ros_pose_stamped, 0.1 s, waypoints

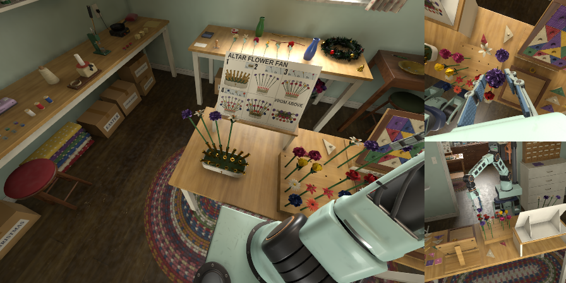R 468 -363 356, 11 14 -98, 58 -82 -5, 51. Base. Camera -12 158 788, 54 18 -82, 32 -95 0
pose: {position: {x: 0.4679, y: -0.3631, z: 0.3560}, orientation: {x: -0.950, y: -0.300, z: -0.073, w: 0.049}}
gripper: {position: 0.0514}
base: {forward: 0.0000, left: 0.0000, turn_left: 0.000}

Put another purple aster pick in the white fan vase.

pose: {position: {x: 0.4805, y: -0.3091, z: 0.3960}, orientation: {x: -0.940, y: -0.330, z: -0.072, w: 0.058}}
gripper: {position: 0.0417}
base: {forward: 0.0001, left: 0.0004, turn_left: 0.000}
